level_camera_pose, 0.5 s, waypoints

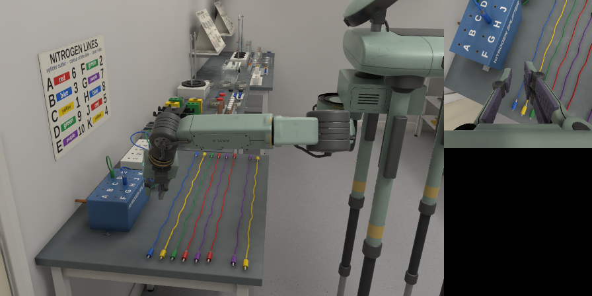R -180 538 990, -23 86 46, 96 13 24, 22. Base. Camera 1443, 0 38 92, 100 -1 0
R455634497477586546596513524022 B500500500

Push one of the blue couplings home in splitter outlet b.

R454641475498600510600502497022
